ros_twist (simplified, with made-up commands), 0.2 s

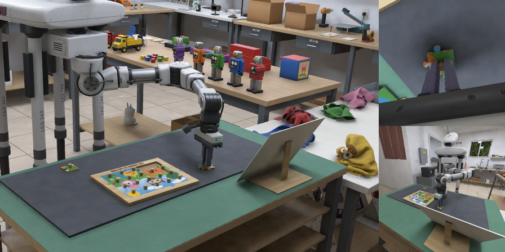R 769 80 30, 0 -1 -100, -94 34 0, 10. Base. Camera 1732 -1289 750, -57 75 -33, 78 62 5

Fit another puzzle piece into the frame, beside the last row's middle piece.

twist: {linear: {x: 0.000, y: 0.000, z: 0.048}, angular: {x: 0.00, y: 0.00, z: 0.00}}
gripper: {position: 0.000}
cmd_vel: {linear: {x: 0.000, y: 0.000}, angular: {z: 0.00}}
